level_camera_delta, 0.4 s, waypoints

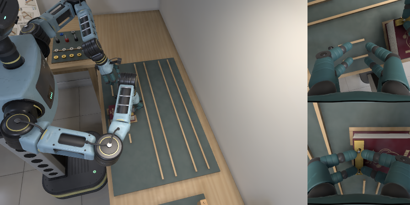R -76 857 557, 0 100 0, -97 0 -23, 6, tips 19 -10 108, 19 12 109, -19 12 109, -19 -10 108. L -162 796 702, 37 93 -1, -4 0 -100, 25, tips 19 21 131, 19 -21 131, -19 -21 131, -19 21 131. Base. Camera 1711, 4 82 58, 100 -5 0

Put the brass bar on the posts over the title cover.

R499500500500499500502t500498500i500502500m500502500r500498500 L500500500500499500500t500500500i500500500m500499500r500500500 B500501500
